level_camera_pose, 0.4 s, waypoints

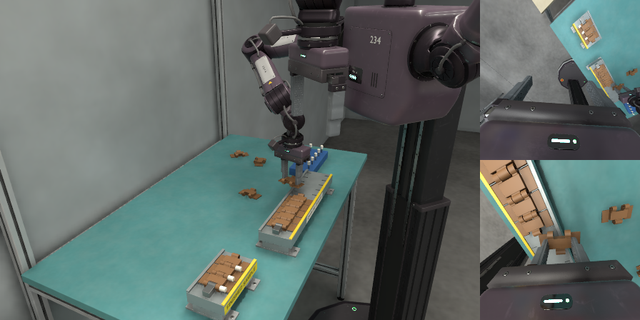R 153 573 1124, 0 100 -1, -72 1 69, 43. L 120 203 624, 0 100 0, -34 0 94, 110. Base. Camera 684, -1 41 91, 100 3 0
R538643531500600499428501569043 L530551406500600500466500594110 B500500500

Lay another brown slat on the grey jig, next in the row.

R547644524500600500411501546030
